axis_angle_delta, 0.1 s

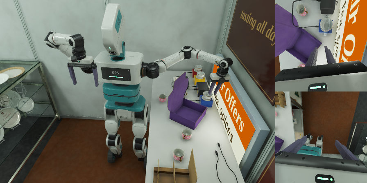R 350 -119 440, 0 0 -100, 0 -100 0, 128. L -1 679 214, -10 -12 -99, -31 95 -9, 32. Base. Camera 1216 383 1030, -80 -18 -57, -19 98 -3

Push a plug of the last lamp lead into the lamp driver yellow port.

right position: 0.3 0.0 -0.1; rotation: -0.04 1.00 -0.02 0.3
left position: 0.3 0.0 0.0; rotation: 0.04 0.98 -0.17 0.2
base: 3.2 0.0 -0.8
